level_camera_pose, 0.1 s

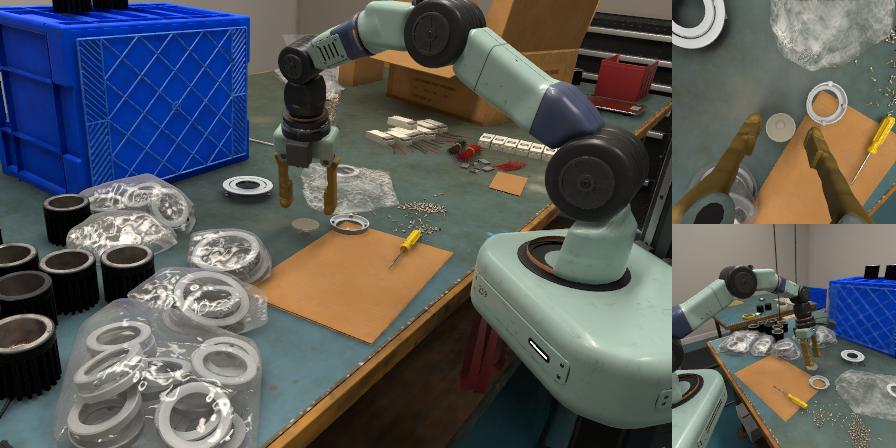R -19 349 840, 6 97 22, 97 0 -26, 54. Camera 1169, 3 42 91, 100 -7 0
R495587460506597522597500474054

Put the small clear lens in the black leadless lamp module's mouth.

R495589460504595532599500486054
